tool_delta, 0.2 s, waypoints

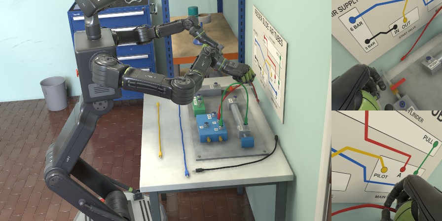R 303 779 1722, 44 90 4, 80 -37 -48, 0, tips 18 36 107, 19 52 108, 7 45 63, -11 43 56, -22 42 51. L 173 795 2064, -4 98 -21, -99 -1 15, 16, tips 17 -25 106, 17 -69 108, 6 -43 74, -10 -41 66, -22 -39 60. Base. Camera 1802, -4 46 89, 100 8 0

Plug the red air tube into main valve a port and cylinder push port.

R509494481504517500500t501512493i503488493m500500500r500500500l501500500 L500500500500500500501t500501500i500500500m500500500r500500500l500500500 B500500500
